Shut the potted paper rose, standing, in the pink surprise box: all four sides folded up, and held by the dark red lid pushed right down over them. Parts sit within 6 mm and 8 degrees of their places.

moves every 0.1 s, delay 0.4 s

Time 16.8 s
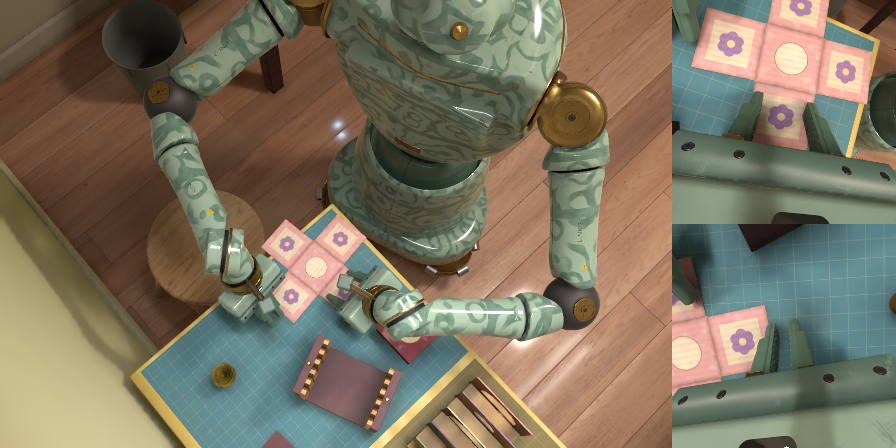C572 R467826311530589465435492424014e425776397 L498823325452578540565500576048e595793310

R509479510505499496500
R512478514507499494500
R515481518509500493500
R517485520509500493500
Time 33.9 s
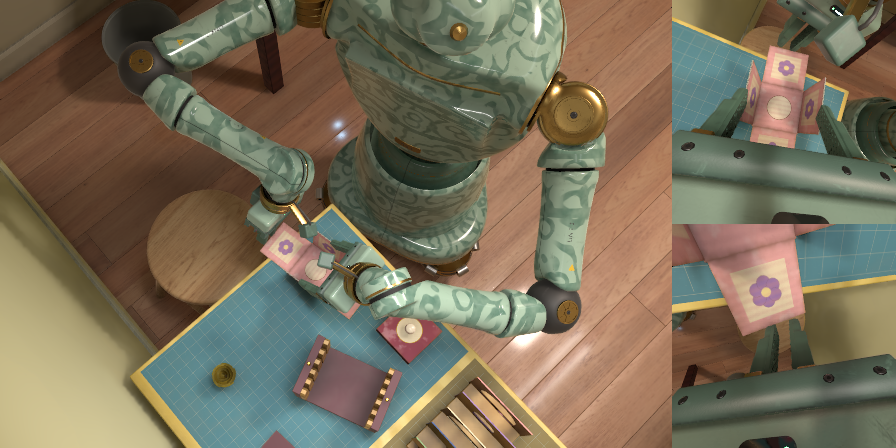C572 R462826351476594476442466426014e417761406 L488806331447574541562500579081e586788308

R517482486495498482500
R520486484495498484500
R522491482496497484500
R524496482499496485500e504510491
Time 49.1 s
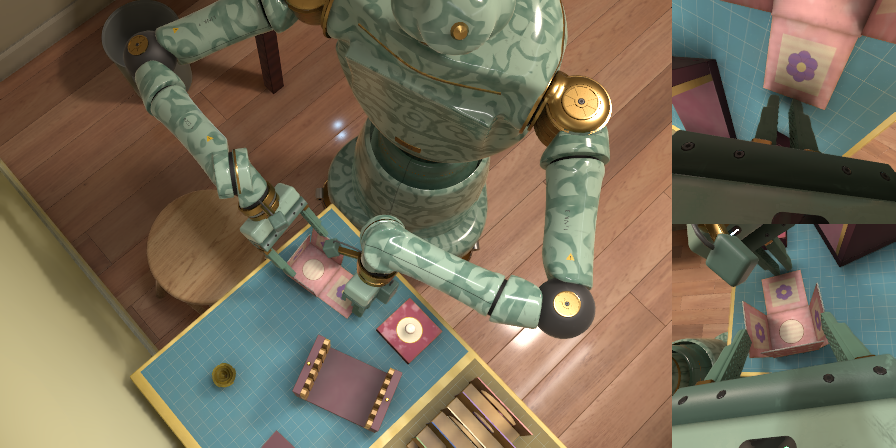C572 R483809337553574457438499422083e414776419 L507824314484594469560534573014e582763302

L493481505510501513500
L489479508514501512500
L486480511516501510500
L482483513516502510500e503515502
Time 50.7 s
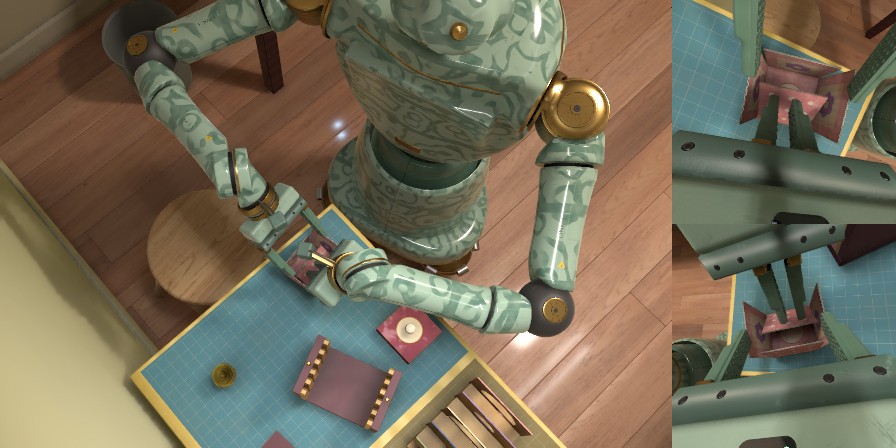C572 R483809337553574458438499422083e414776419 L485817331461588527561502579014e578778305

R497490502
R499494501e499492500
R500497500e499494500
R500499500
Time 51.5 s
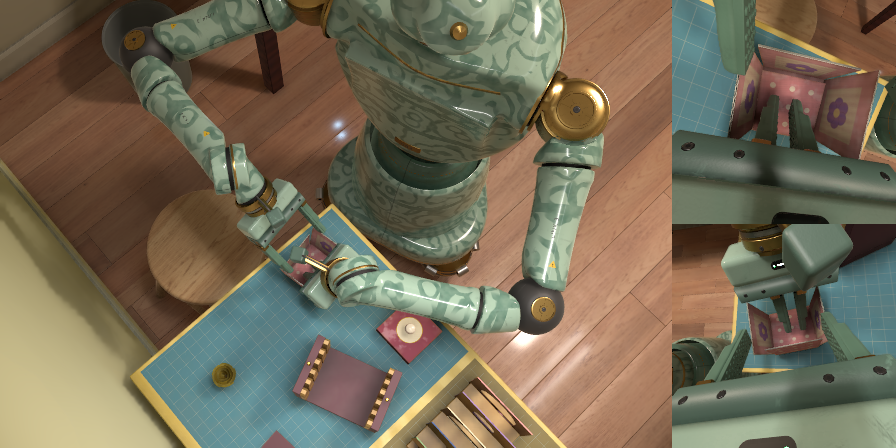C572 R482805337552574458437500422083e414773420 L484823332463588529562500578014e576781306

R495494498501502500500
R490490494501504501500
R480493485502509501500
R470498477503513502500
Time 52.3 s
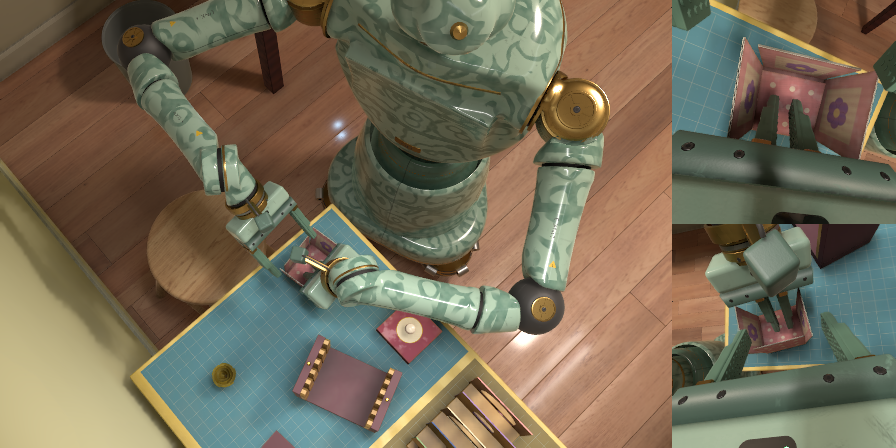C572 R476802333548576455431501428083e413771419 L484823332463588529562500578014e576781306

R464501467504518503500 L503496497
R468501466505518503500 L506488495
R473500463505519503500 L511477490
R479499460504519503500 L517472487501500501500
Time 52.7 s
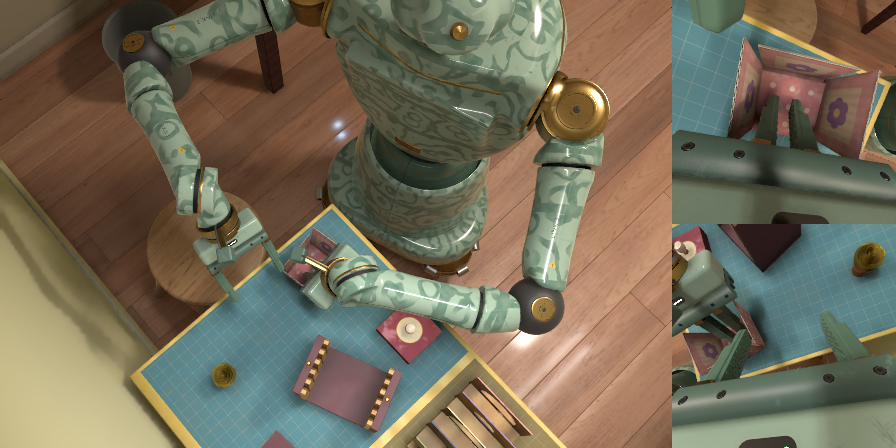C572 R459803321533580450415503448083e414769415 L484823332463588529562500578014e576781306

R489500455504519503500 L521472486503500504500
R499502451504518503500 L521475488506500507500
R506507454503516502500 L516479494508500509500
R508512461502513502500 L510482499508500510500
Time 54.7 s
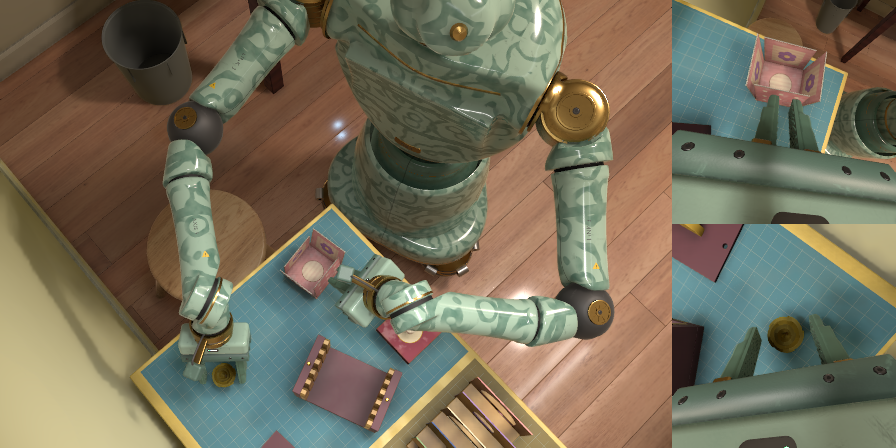C572 R445818283500588453400500501058e438767380 L496803325448576540562500579014e595778304

R500499501
hold
hold
hold
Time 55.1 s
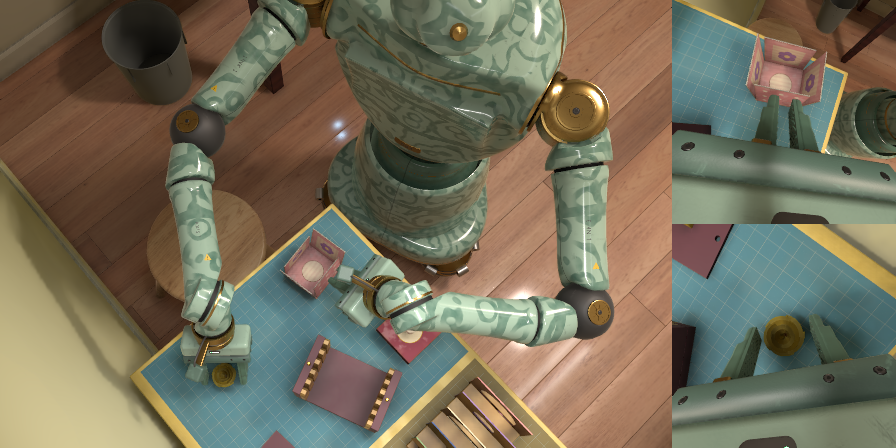C572 R445822283500588453400500501058e439770380 L496803325448576540562500579014e595778304

R500499500500500500479
hold
hold
R501499501
hold
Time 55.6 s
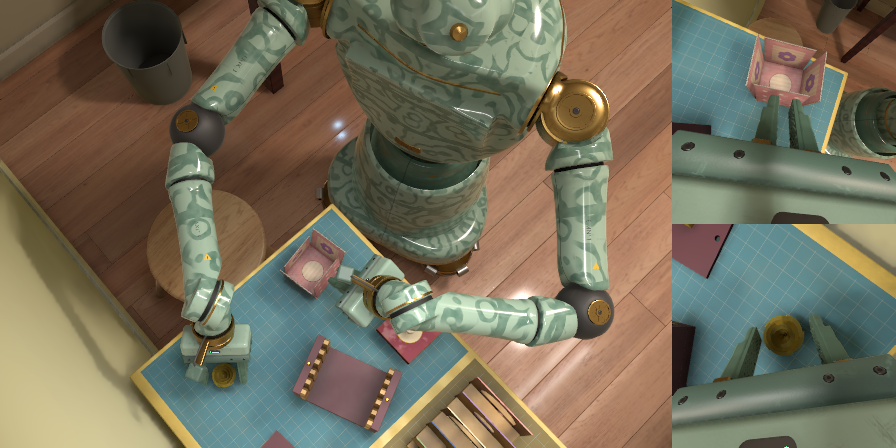C572 R445822283500588453400500501058e439770380 L496803325448576540562500579014e595778304

hold
hold
R500491501 L505499498500498499530
R500481501 L509499495500495498500
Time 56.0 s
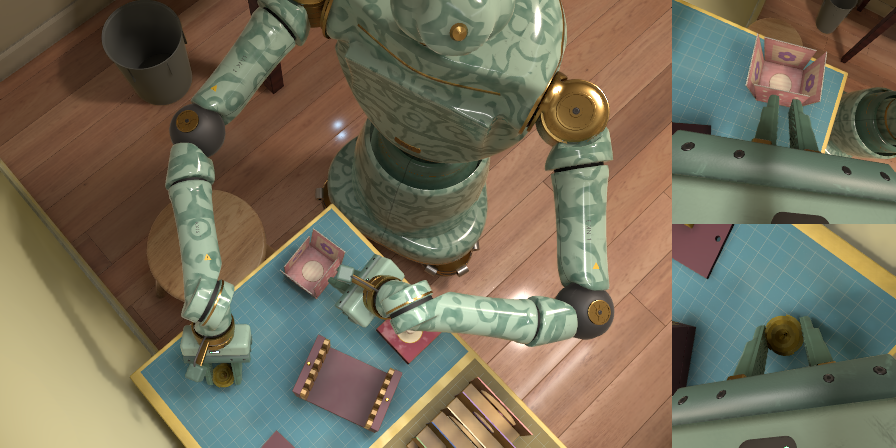C572 R445821283500588453400500501038e439770380 L496803325448576540562500579014e595778304

R501468501 L515498491499491496500
R502460502500499500500 L519498488498489495500
R508456510500495500500 L523498485498487494500
R515460519500490500500 L526498484498485493500
R522475528500486500500 L527498484497484493500
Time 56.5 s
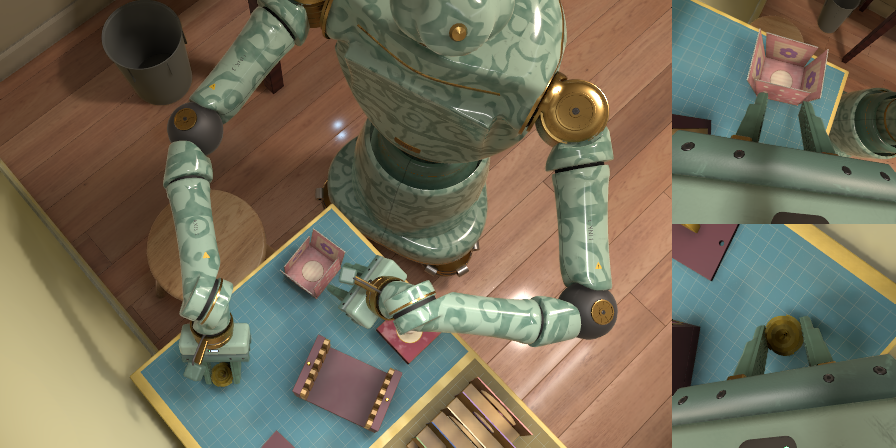C572 R445818283500588453400500501038e438768381 L498803324448576539559499581044e597778304

R526489533500483500500 L527498484497484493500
R528499535500482500500 L526498483498485493500
R528501535501481500500 L526498483498485493500
R529502536501481500500 L527498484498485493500
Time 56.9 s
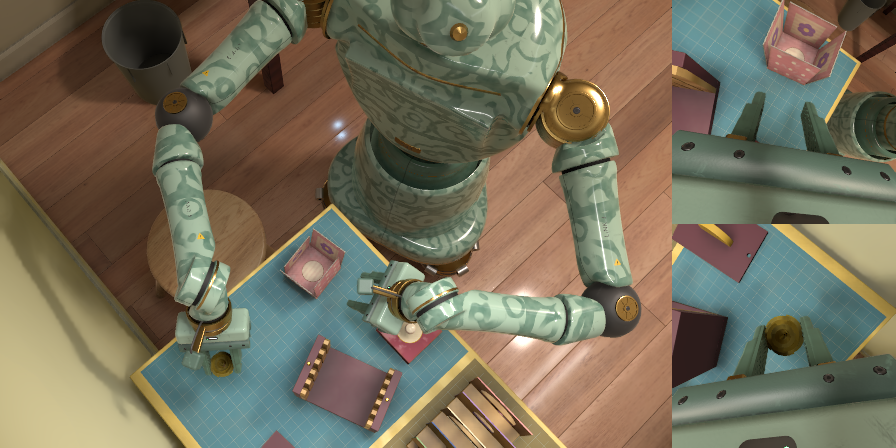C572 R448801286503588453400500494038e434759383 L507803317449582527543497590044e606775304

R529503536500481500500 L527500484497485493500
R529503537500481499500 L524508486498487494500
R528503537501481499500 L518516490499490495500
R529503537501481500500 L510519495499494497500
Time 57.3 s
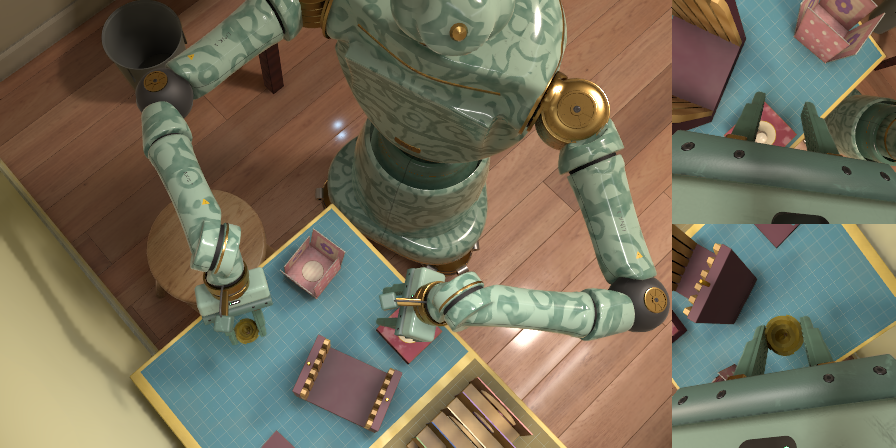C572 R460798300514588455405499469038e426759392 L518802310452587512521498598044e615770306

R528503536501481500500 L504516499
R526503533501482500500 L501509501
R523502529500484499500
R518502523500488499500
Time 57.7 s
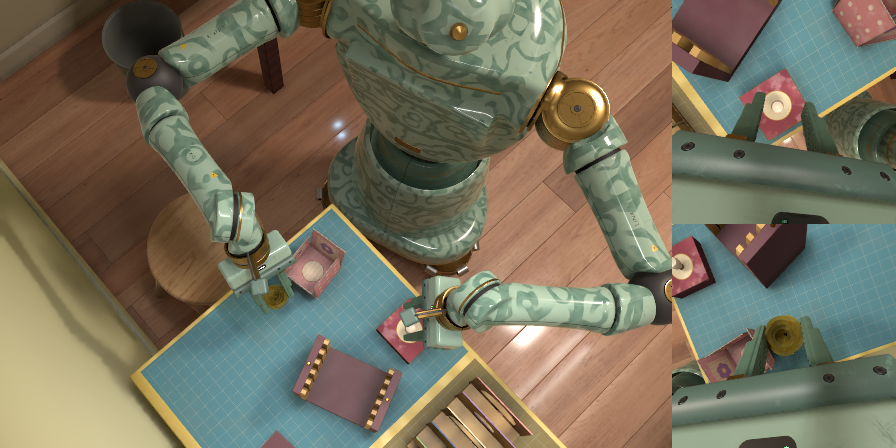C572 R472799315526588460417499445038e422760398 L528805304459591501501499600044e622769308

R512501516500492500500
R506500509
L500500500
hold
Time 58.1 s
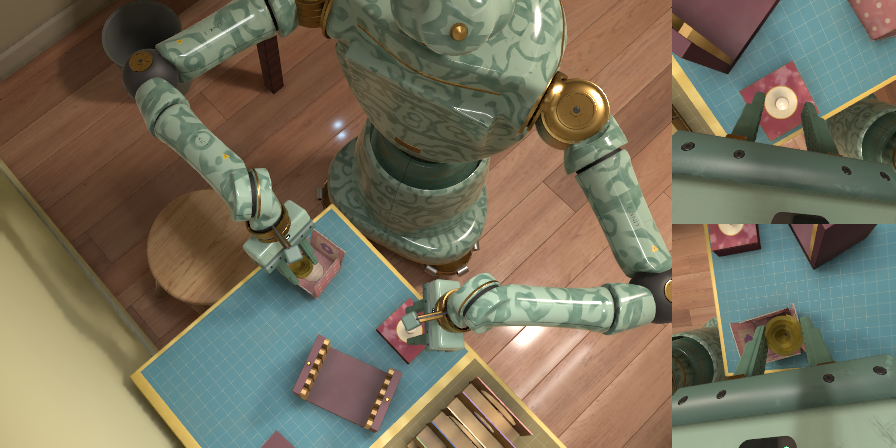C572 R483800328534588468433499426038e420761402 L529810303459591500499500600044e622770309

hold
R501509500 L499503501
R501520501501501500500 L499506501
R500531501 L499508500
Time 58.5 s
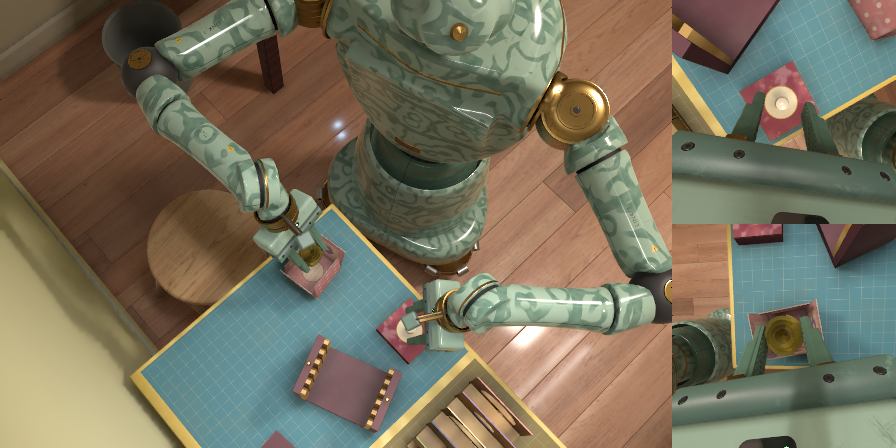C572 R486801332537588471438499421038e419762403 L529810303459591500500500600044e622770309

R500535500500501500500 L500508500
R500531500 L500508500
R500523500 L500508501
R500516501 L500508501
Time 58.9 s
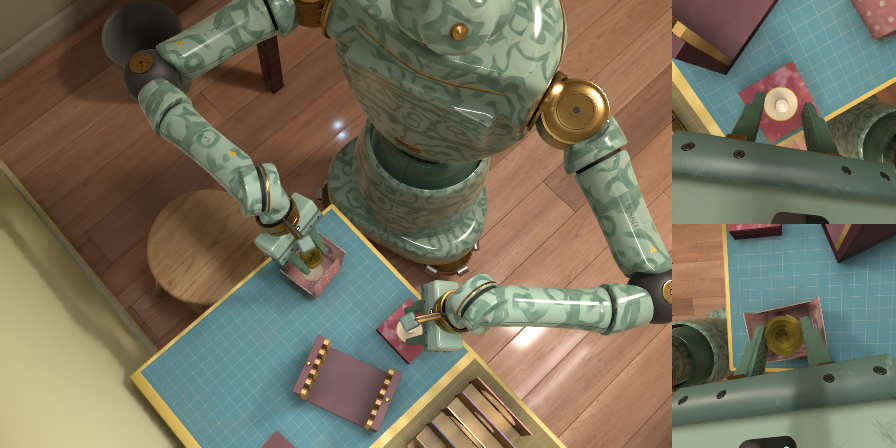C572 R486806332536589471438500422038e419764403 L528812303460591500500500600044e622771309

R500512501 L501508501
R500506500 L501508500
L500507500
L500504501
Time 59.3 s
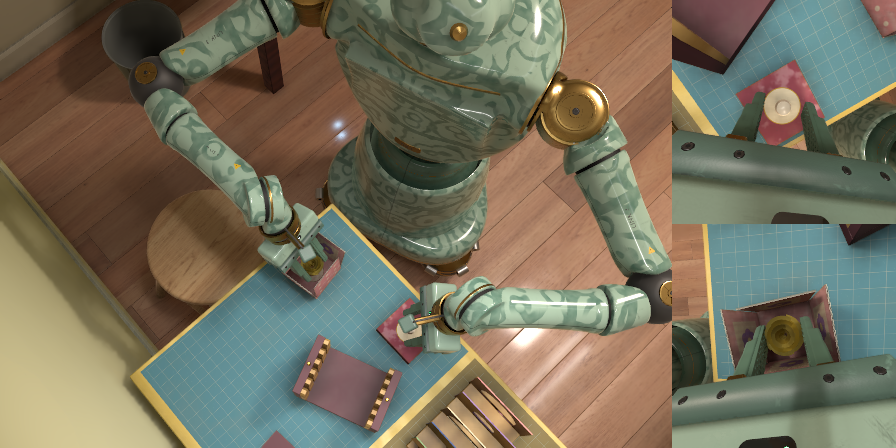C572 R486819332536589471437500422038e420771403 L528815303460591500500500600044e622773309

L500501501
hold
hold
R500499501500500500510 L500500500500500500468
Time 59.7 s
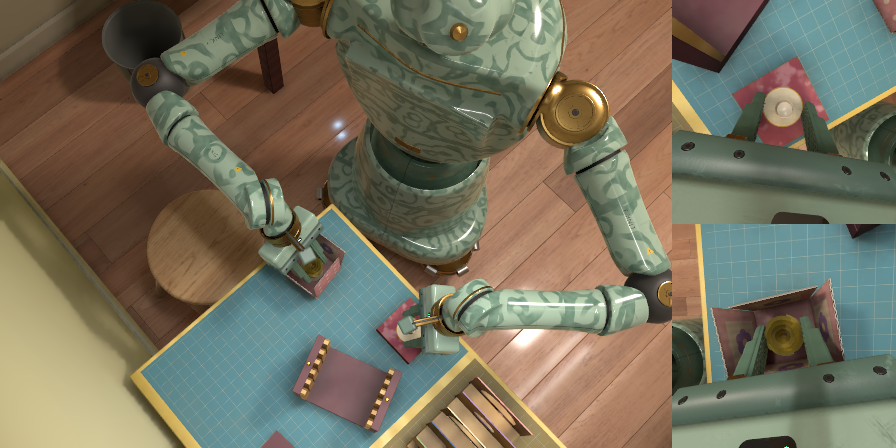C572 R486821332536589471437500422038e420772404 L528819303460591500500500600044e622774309

hold
hold
hold
hold
hold
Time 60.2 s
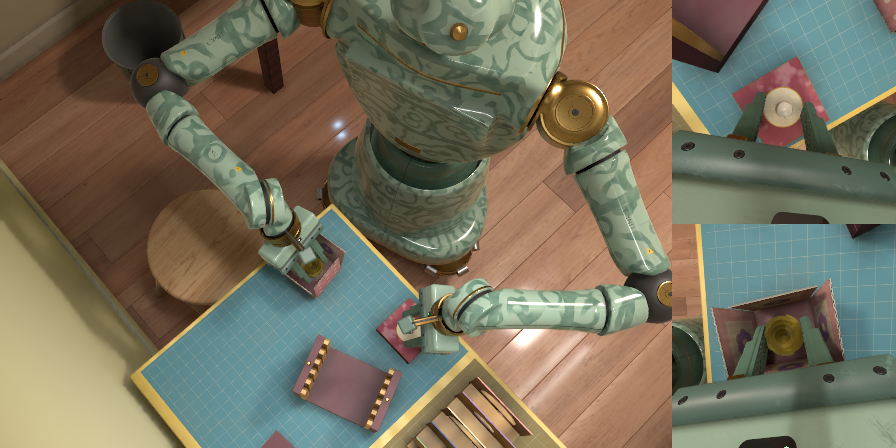C572 R486821332536589471437500422044e420772404 L528819303459591500500500600029e622774309

R500495500 L501500501500500500490
R500486500
R500474501 L500500500
R501463501 L500500500
R494464506497500496500
R483478514493500491500
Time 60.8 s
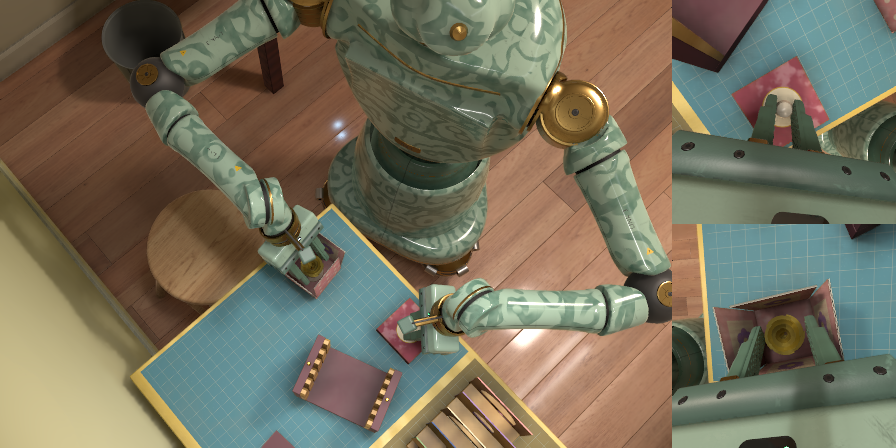C572 R486820332536589471437500422048e420772404 L528819303460591500500500600018e622774309

R475493520490500487500
R474500520490500487500
R479501516491500489500
R485501512494500492500
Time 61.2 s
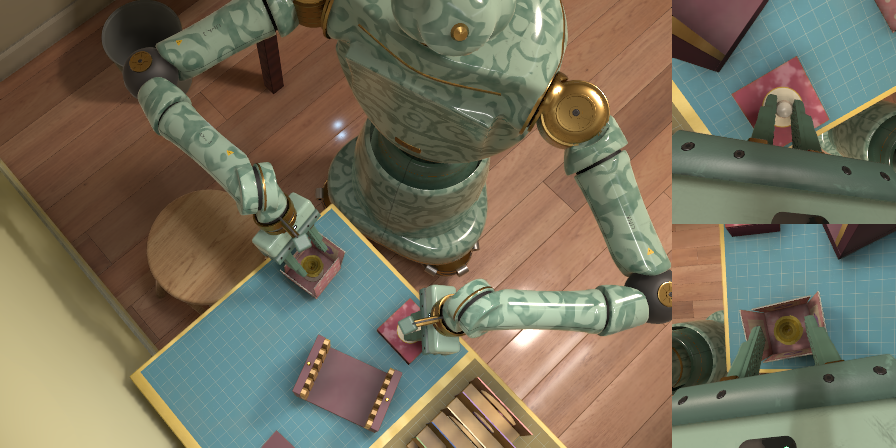C572 R484806334539586468437500422048e418766405 L528819303460591500500500600018e622774309

R491500507496499495500
hold
hold
hold
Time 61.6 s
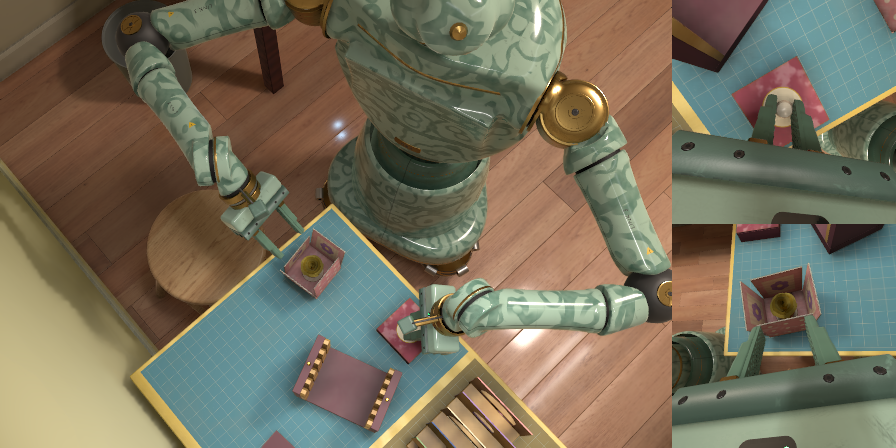C572 R474806341553573457437500422048e412772427 L528819303460591500500500600018e622774309

R500500501500500500540 L500492500
R500501501500500500540 L500483500
R501507500500500500540 L500471501
R502513499500501500523 L499463502
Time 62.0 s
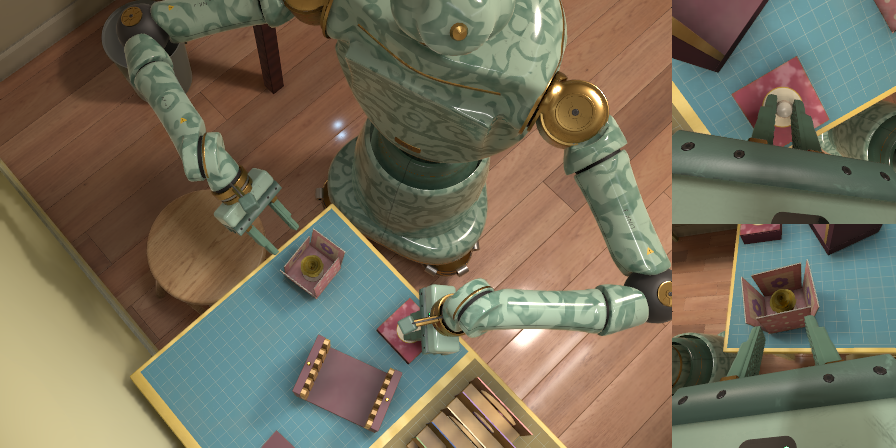C572 R473806343555571456438500422048e411773432 L528819303460591500500500600018e622774309

R502518499 L493457505
R503519499 L485458510499499501500
R503518498 L474471517498497501500
R505517497 L465485524498495502500
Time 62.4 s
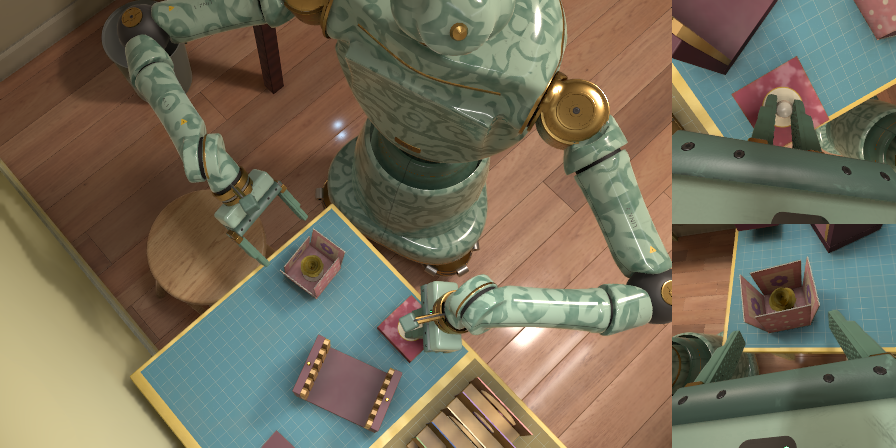C572 R473808342555571456438500422110e411774432 L528810303460591500499500600018e622772309

R506515496 L460495528498495502500
R507513495 L459499529498495502500
R508511494 L459501529498495503500
R508510494 L460500528498495503500
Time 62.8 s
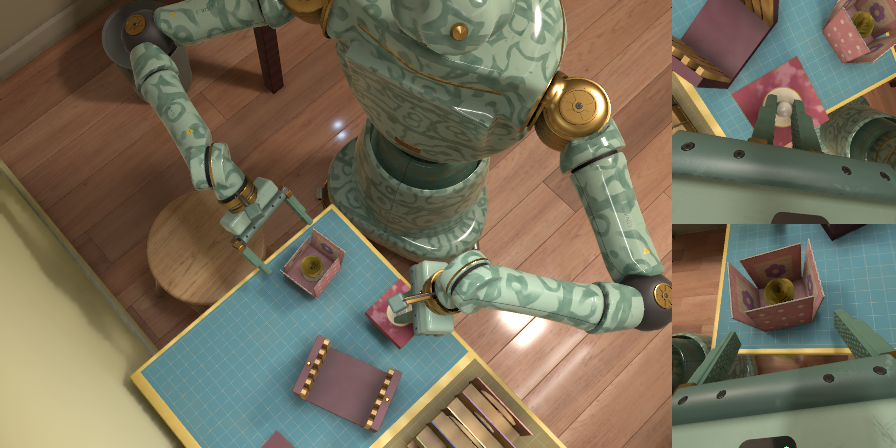C572 R474816342555571455437500422110e412777431 L520796309459591497497502600018e615765305

R508509495 L464500526498496502500
R507507495 L469500523498497502500
R505504497 L476500517498497502500
R502501499500500500500 L484500512
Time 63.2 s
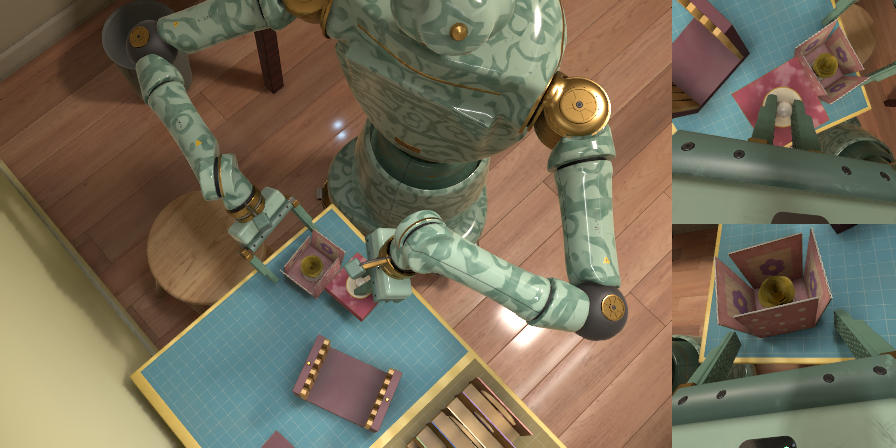C572 R477821339555571455437500422110e414781428 L503796321456590491489504599018e595766302

hold
L498500502
hold
hold
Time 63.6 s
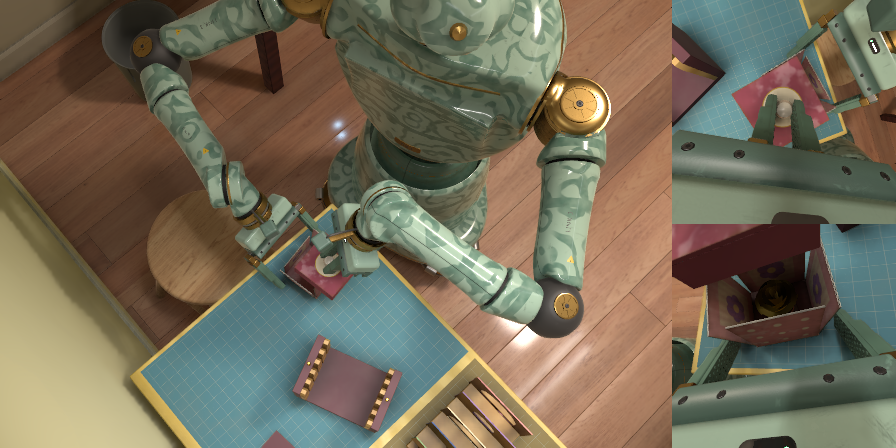C572 R480824337555571455437500422110e415783425 L491796330455588487484506598018e578765303

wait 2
R501499501500500500467 L497501503
L494502505
L492503506
R500500500 L492503506
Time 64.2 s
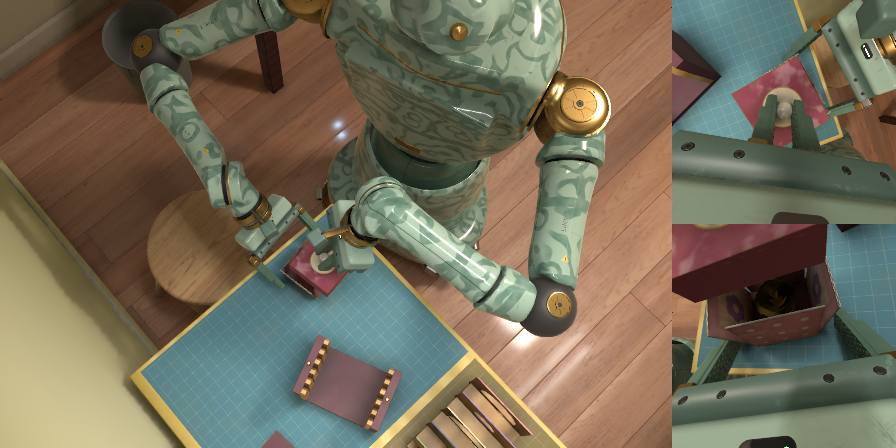C572 R480824337555571455437500422110e415783425 L490796331455588487484506598018e576765303

L492504506e490506503
L493503505
L496501503
L499500502
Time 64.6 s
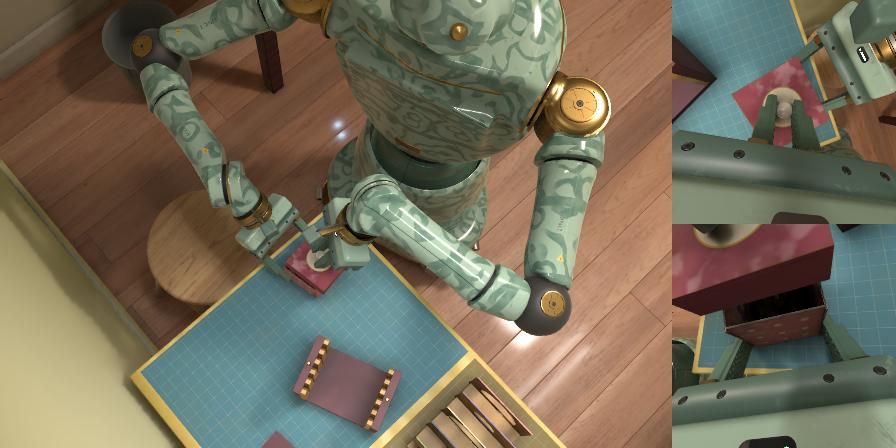C572 R480824338555571455437500422077e415783425 L488797332455588487484506598018e573765304

hold
hold
hold
L500502500499499500500
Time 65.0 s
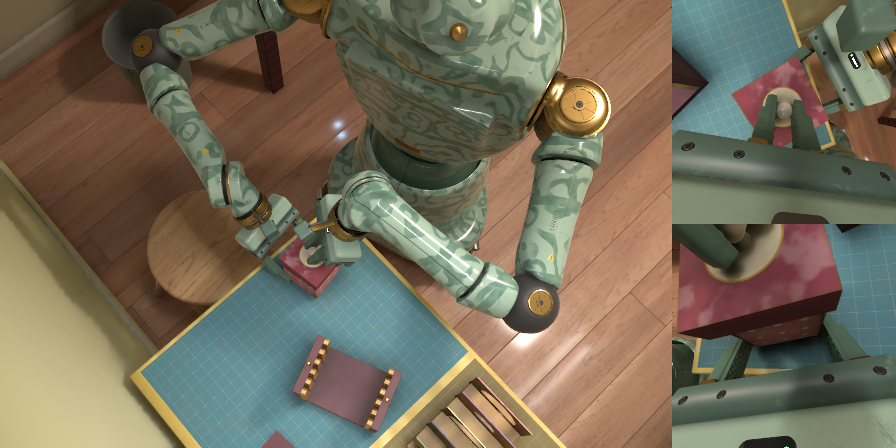C572 R480824337555571455437500422077e415783425 L485798334455588487484506598018e570767305

L500504499
L500505500499499501500
L500504499
L499504498499500500500
L498504497
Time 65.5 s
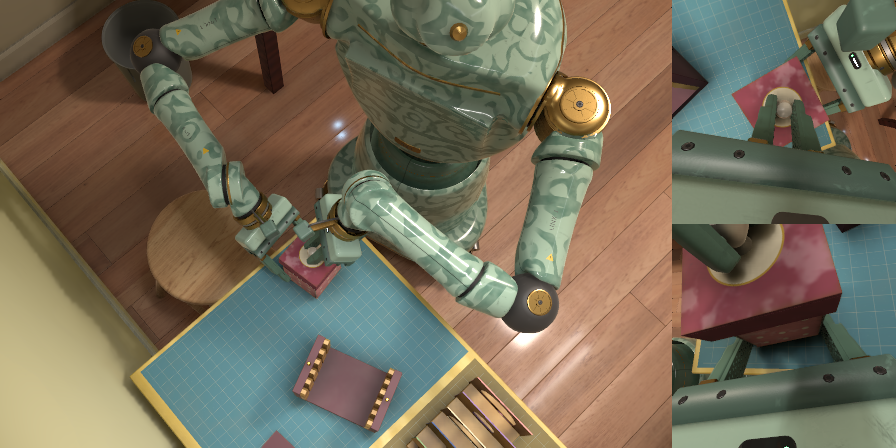C572 R480824337555571455437500422077e415783425 L485799334455588486483507598018e570767305

L498504498501500499500
R500500500500500500497 L499504499503500498500
R501500501500500500496 L500504499504500497500
R501500501500500500490 L500505500504500497500
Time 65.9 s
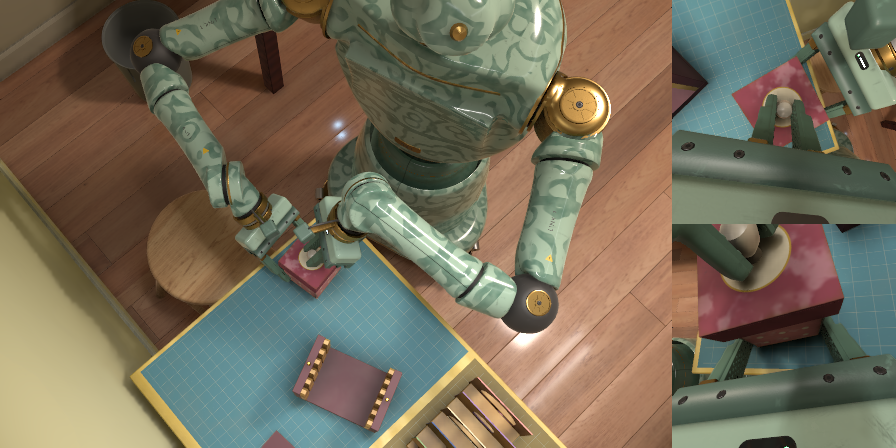C572 R480824337555571455437500422077e415783425 L484801333455588485483508598018e570768305

L500505501503500498500
L500505501502500498500
L501505501
R500500500 L501505501
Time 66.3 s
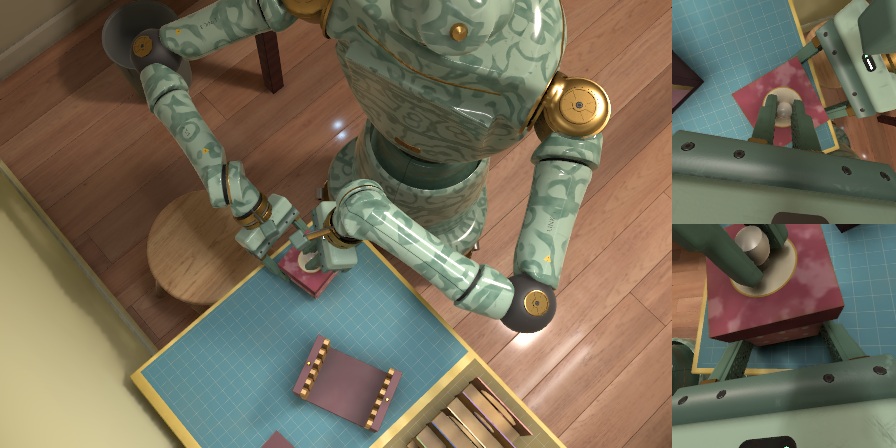C572 R480824337555571455437500422076e415783425 L484803333458590489483504598018e569769305

L501505500
L500504500
L500503500
L500501500
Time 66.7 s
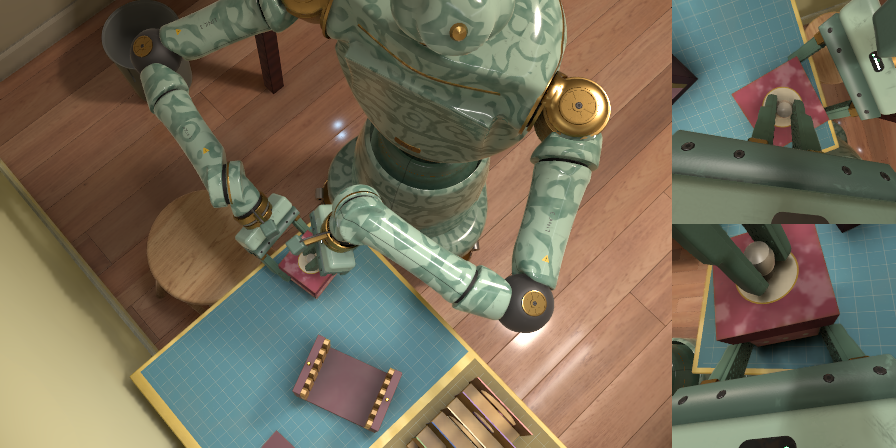C572 R480824337555571455437500422076e415783425 L484806333460591492483502599018e569770306

L500500500
hold
hold
R500500500500500500528 L501500500500500500532
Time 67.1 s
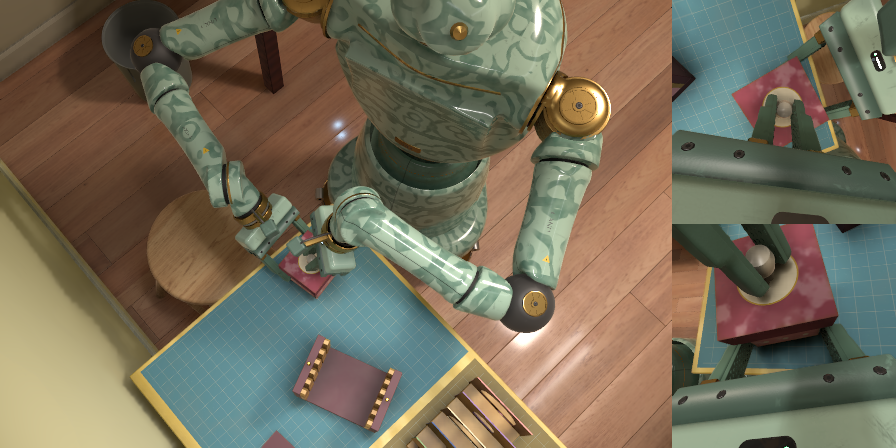C572 R480824337555570455437500422076e415783425 L484806333460591493483500599018e569771306

hold
L500499500
R500498501 L500498500
R495493505 L500492501
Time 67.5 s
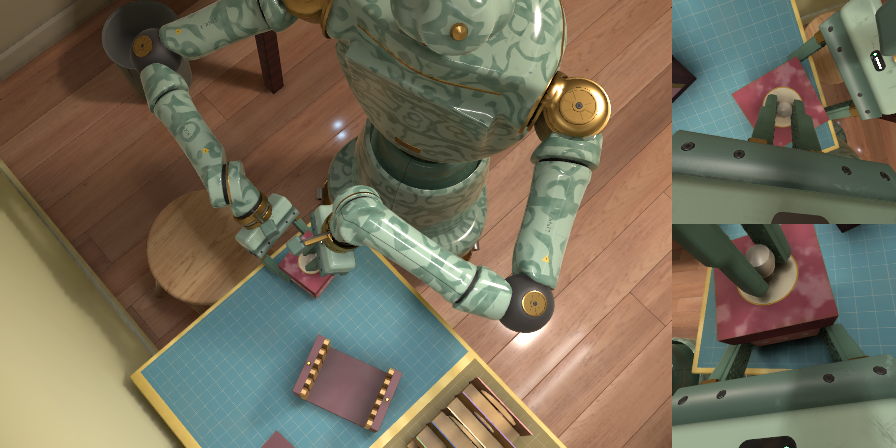C572 R480824337555570455437500422076e415783425 L484806333460591492483501599018e569771306

R489486509 L501484501
R483477515501500501500 L503474501
R478470519502500502500 L506467501
R478464519504500505500 L509465502
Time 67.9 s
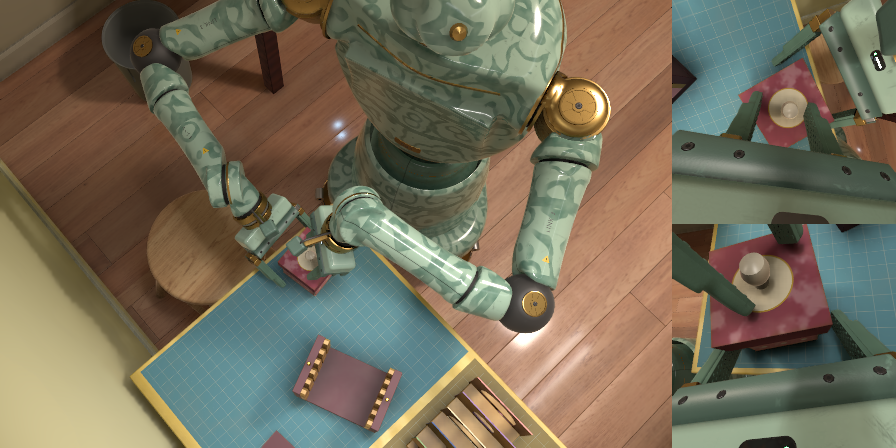C572 R479824338555570455437500422104e415783425 L484805333460591492483501599050e569771306

R481464517505499506500 L510467503
R487471512505499506500 L509475502
R491480508503500504500 L506482501
R496490505502500502500 L503491501
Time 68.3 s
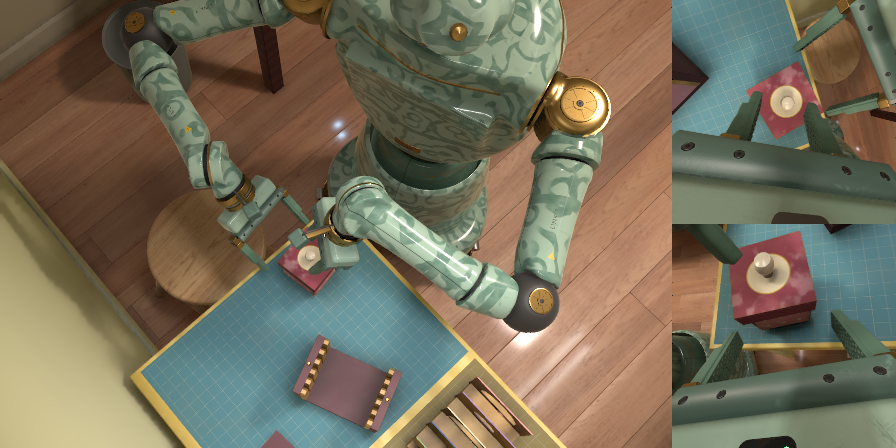C572 R471813344553573456437500423104e412777432 L486794333460591492483501599050e569764305

R499496502
hold
hold
hold
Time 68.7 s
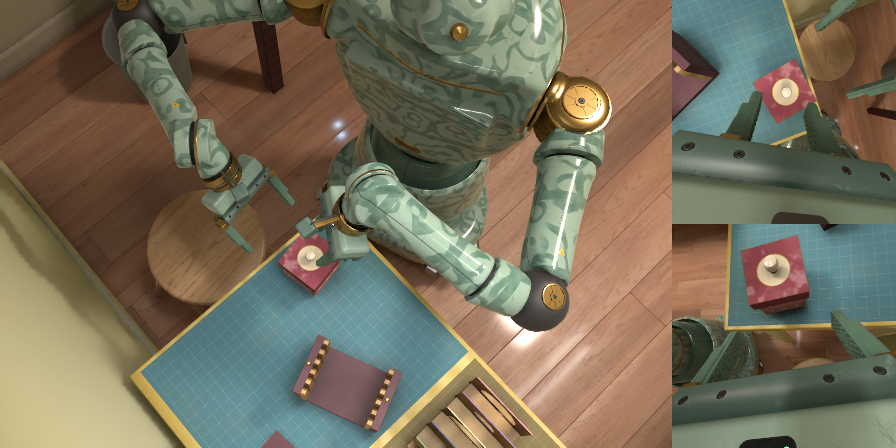C572 R466803349548578461437500422104e410769435 L489784334460591492483501599050e571757304

hold
hold
hold
L501499500
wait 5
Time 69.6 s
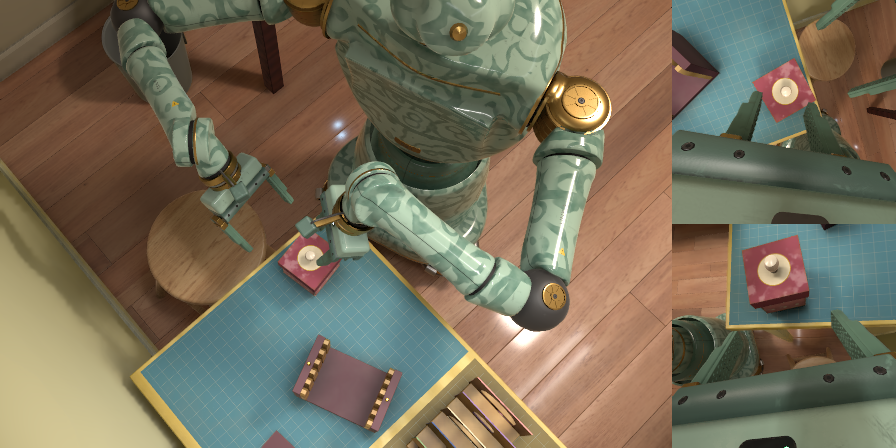C572 R466802349548579461437500422104e410768435 L489784334460591492483501599050e571757304

hold
hold
hold
hold
